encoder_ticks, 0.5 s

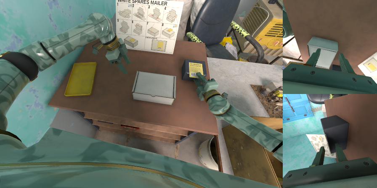R joints 39 42 -69 85 -65 -26 44, 593 -189 73, 90 40 -17, -16 -6 -98, 34. L joints 64 42 -61 89 112 -97 -17, 516 187 145, 1 -37 -93, 100 6 -1, 59. Torso joints 362. Base. Head 13 59. Camera 123 15 582, 50 12 -86, 23 -97 0
2488,2528,1266,3013,1306,1758,2550,34,2777,2522,1353,3062,3325,943,1854,59,362,0,0,2048,2201,2721

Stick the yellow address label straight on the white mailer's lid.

2487,2528,1266,3013,1306,1757,2550,29,2776,2523,1353,3063,3326,943,1854,49,362,0,0,2048,2201,2721
